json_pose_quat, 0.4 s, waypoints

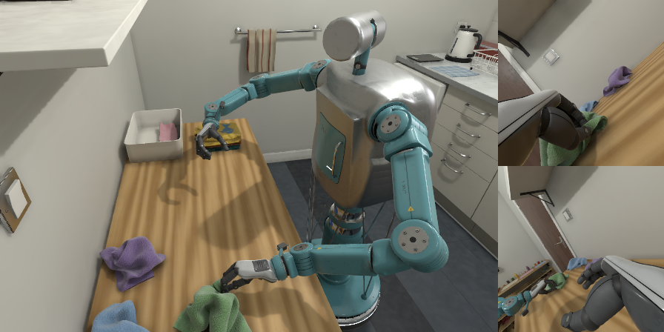R 523 -100 192, -40 85 -34, 91 43 0, 57, tips 15 11 125, 21 83 125, 4 83 125. L 565 345 28, 64 0 -77, -77 -1 -64, 0, tips 19 -44 122, 20 -58 125, 5 -54 123. Base. Camera 625 849 772, -19 -81 -56, -97 22 0
{"right": {"position": [0.523, -0.100, 0.192], "rotation": [0.484, -0.439, -0.691, -0.308], "gripper": 0.057, "thumb": [0.015, 0.011, 0.125], "index": [0.021, 0.083, 0.125], "middle": [0.004, 0.083, 0.125]}, "left": {"position": [0.565, 0.345, 0.028], "rotation": [0.240, -0.667, 0.662, -0.243], "gripper": 0.000, "thumb": [0.019, -0.044, 0.122], "index": [0.020, -0.058, 0.125], "middle": [0.005, -0.054, 0.123]}, "base": [0.000, 0.000, 0.000]}

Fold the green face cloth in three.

{"right": {"gripper": 0.058, "thumb": [0.015, 0.010, 0.125]}, "left": {"position": [0.561, 0.339, 0.079], "rotation": [0.206, -0.679, 0.666, -0.231], "thumb": [0.021, -0.074, 0.104], "index": [0.020, -0.033, 0.113], "middle": [0.005, -0.044, 0.118]}}
